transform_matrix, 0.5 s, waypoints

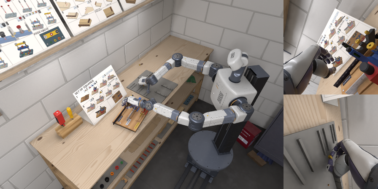R 634 -404 14, -26 -52 -82, 90 -44 0, 1, tips 17 35 106, 18 57 107, 7 43 67, -10 40 59, -21 40 54. L 827 -57 136, 62 -15 -77, -51 68 -54, 18, tips 15 -31 124, 21 -64 125, 4 -63 125, -12 -64 122, -27 -66 110. Base. Camera 862 976 1253, -11 -71 -70, -99 15 -1
right matrix: 0.361 0.896 -0.260 0.634 0.732 -0.445 -0.516 -0.404 -0.578 -0.003 -0.816 0.014; gripper: 0.001; thumb: 0.017 0.035 0.106; index: 0.018 0.057 0.107; middle: 0.007 0.043 0.067; ring: -0.010 0.040 0.059; little: -0.021 0.040 0.054
left matrix: -0.602 -0.506 0.618 0.827 -0.722 0.675 -0.150 -0.057 -0.341 -0.537 -0.772 0.136; gripper: 0.018; thumb: 0.015 -0.031 0.124; index: 0.021 -0.064 0.125; middle: 0.004 -0.063 0.125; ring: -0.012 -0.064 0.122; little: -0.027 -0.066 0.110
base: 0.000 0.000 0.000

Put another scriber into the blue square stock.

right matrix: 0.361 0.896 -0.259 0.633 0.732 -0.445 -0.516 -0.404 -0.578 -0.003 -0.816 0.031; thumb: 0.018 0.036 0.105; index: 0.018 0.055 0.107; middle: 0.007 0.044 0.067; ring: -0.010 0.042 0.059; little: -0.021 0.040 0.053
left matrix: -0.601 -0.506 0.618 0.826 -0.722 0.675 -0.150 -0.057 -0.341 -0.537 -0.771 0.137; ring: -0.012 -0.063 0.122
base: 0.001 0.000 0.001
